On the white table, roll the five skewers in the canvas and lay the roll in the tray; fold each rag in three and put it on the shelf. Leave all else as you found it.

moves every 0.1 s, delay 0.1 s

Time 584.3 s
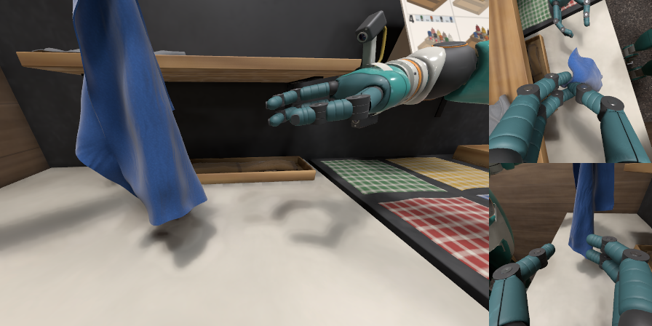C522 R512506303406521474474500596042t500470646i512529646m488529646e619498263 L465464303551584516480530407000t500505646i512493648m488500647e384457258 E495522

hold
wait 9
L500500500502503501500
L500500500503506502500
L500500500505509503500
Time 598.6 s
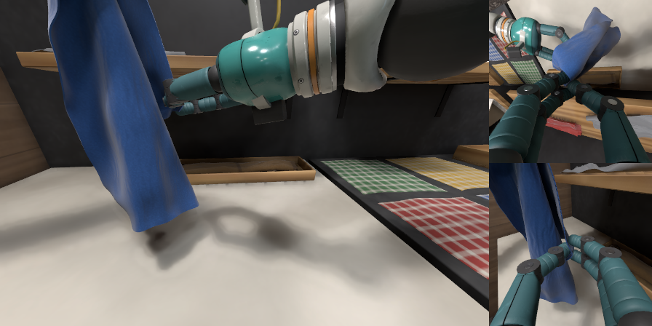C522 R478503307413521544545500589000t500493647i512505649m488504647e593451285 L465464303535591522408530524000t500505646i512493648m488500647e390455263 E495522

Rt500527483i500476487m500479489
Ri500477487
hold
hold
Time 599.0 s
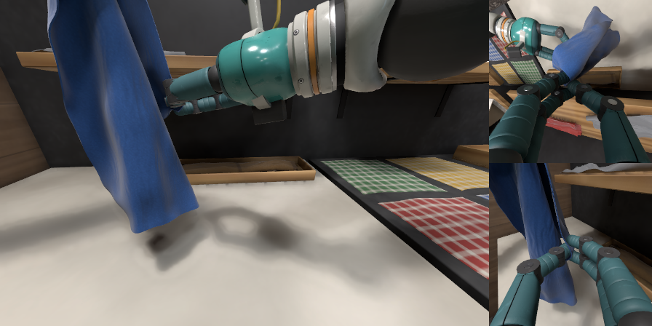C522 R478503307413521544545500589000t500495646i512503648m488502646e593451285 L465464303535591522408530524000t500505646i512493648m488500647e390455263 E495522

hold
R499500499
hold
hold
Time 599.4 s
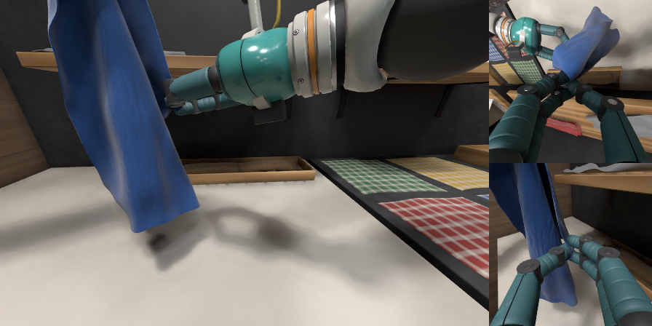C522 R478503306413521544545500589000t500495646i512503648m488502646e592450285 L465464303535591522408530524000t500505646i512493648m488500647e390455263 E495522

hold
hold
hold
R500500499
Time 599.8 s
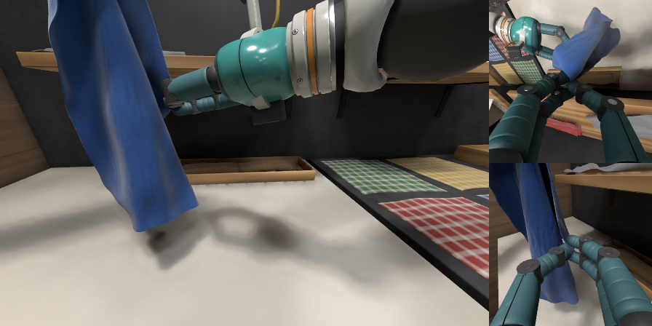C522 R478503306413521544545500589000t500495646i512503648m488502646e592450285 L465464303535591522408530524000t500505646i512493648m488500647e390455263 E495522

hold
hold
hold
hold
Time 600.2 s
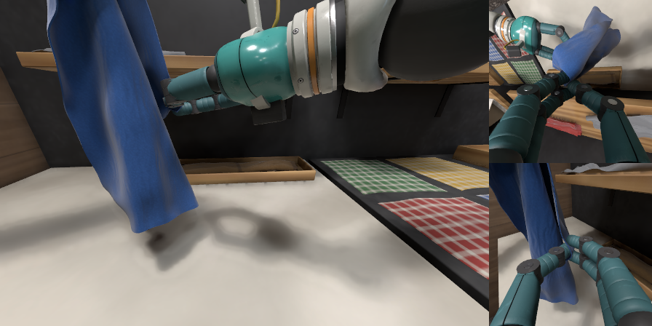C522 R478503306413521544545500589000t500495646i512503648m488502646e592450285 L465464303535591522408530524000t500505646i512493648m488500647e390455263 E495522

hold
hold
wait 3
R504499501500499498500 L501500500
R509496501499498496500 L503500501
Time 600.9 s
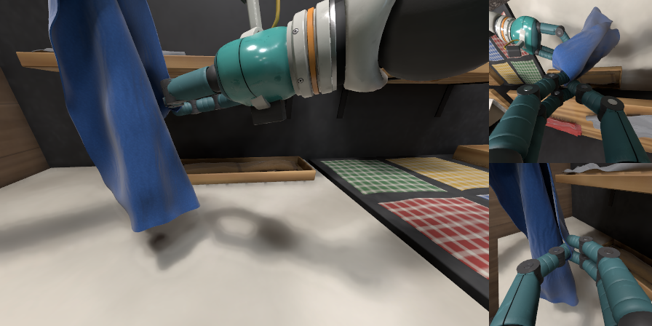C522 R478502306413522543544499590000t500495646i512503648m488502646e593450284 L465465303535591522408530524000t500505646i512493648m488500647e390455263 E495522

R516493501499497493500e511474486 L506499501501499500500
R521491502500495490500e512465480 L508499502501498501500
R523489503500494489500e513464476 L509499502501499501500
R524489504499495488500e511468475 L509499502502499501500
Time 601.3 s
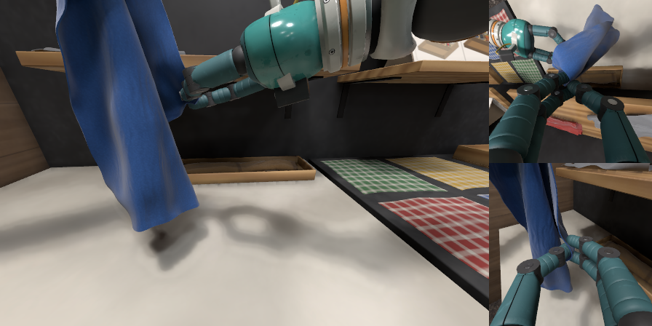C522 R485499307413532538539495592000t500495646i512503648m488502646e599436276 L468464304534591524407529523000t500505646i512493648m488500647e392454265 E495522

R524490504499495488500e510470475 L509500503
R523489504500495488500 L509500503501499500500
R523488505500495488500 L510500503501498500500
R523488505500495488500 L510501504502498500500
